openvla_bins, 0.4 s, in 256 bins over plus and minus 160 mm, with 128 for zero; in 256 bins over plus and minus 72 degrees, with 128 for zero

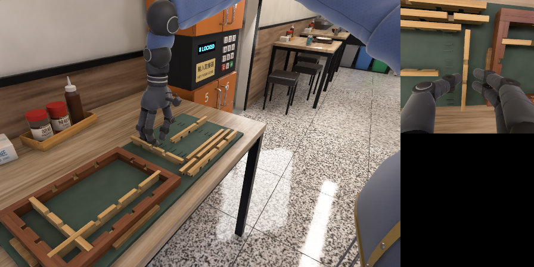R -142 12 778, -8 89 44, -56 32 -76, 23, tips 0 -24 177, 15 22 178, -15 22 178. Base. Camera 489, 4 -86 -50

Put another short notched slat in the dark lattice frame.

128 130 129 128 128 128 39 128 128 128 128 128 128 128 128 128 128 128 128
